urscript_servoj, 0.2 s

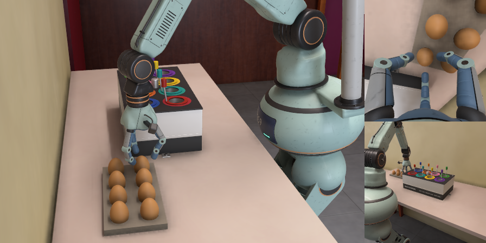R joints -18 41 97 -4 36 35, 485 164 67, 0 -1 -100, 97 -23 0, 54, tips 0 -35 146, 30 17 146, -30 17 146. Torso joints 284. Base. Camera 589 1263 655, -18 -90 -41, -98 20 -1
servoj([-0.3136, 0.7074, 1.6864, -0.0753, 0.6319, 0.6058])
rq_move(159)
set_thumb([0.000, -0.035, 0.146])
set_index([0.030, 0.017, 0.146])
set_middle([-0.030, 0.017, 0.146])
set_torso([0.284])
set_base([0.000, 0.000, 0.0000])

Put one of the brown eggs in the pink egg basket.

servoj([-0.3122, 0.7464, 1.6827, -0.0792, 0.5939, 0.6091])
rq_move(158)
set_index([0.030, 0.018, 0.146])
set_middle([-0.031, 0.018, 0.146])
